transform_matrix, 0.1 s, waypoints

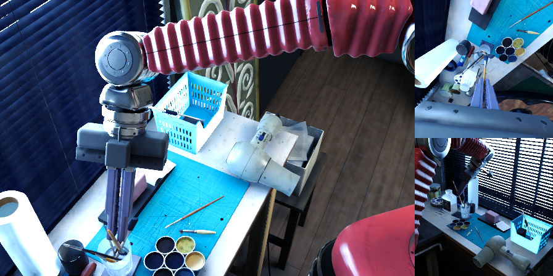R 157 625 1034, -45 27 -85, -39 -92 -9, 5. Camera -236 593 1631, 66 -20 -72, -29 -96 0
matrix: 0.802 -0.388 -0.455 0.157 -0.290 -0.918 0.271 0.625 -0.522 -0.086 -0.848 1.034; gripper: 0.005

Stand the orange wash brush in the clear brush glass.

matrix: 0.791 -0.401 -0.462 0.159 -0.322 -0.915 0.244 0.620 -0.521 -0.044 -0.853 1.024; gripper: 0.000
